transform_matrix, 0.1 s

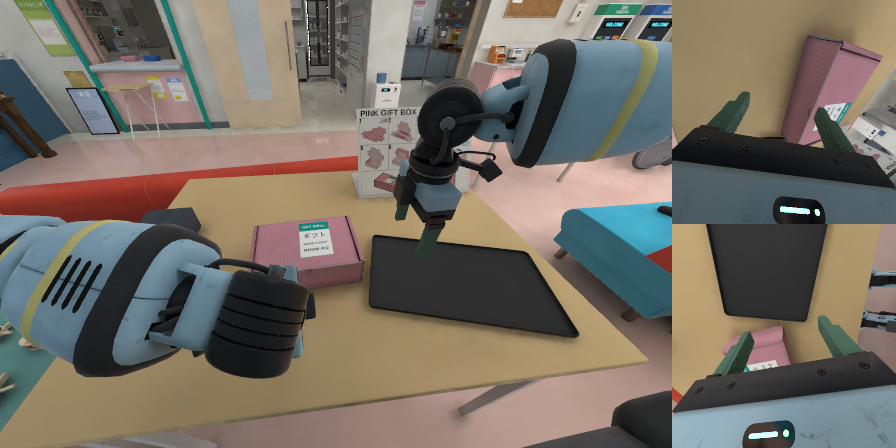R 499 -203 962, 2 1 -100, -100 1 -2, 90. L 429 33 884, 53 -1 -85, 85 -1 53, 90. Base. Head -9 41. Camera 218 -14 1251, 74 -12 -66, -16 -99 0
right matrix: -0.007 -1.000 0.016 0.499 -1.000 0.007 0.007 -0.203 -0.007 -0.016 -1.000 0.962; gripper: 0.090
left matrix: 0.011 0.850 0.527 0.429 1.000 -0.007 -0.009 0.033 -0.004 0.527 -0.850 0.884; gripper: 0.090
base: 0.000 0.000 0.000
head: -0.165 0.721

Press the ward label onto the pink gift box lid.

done
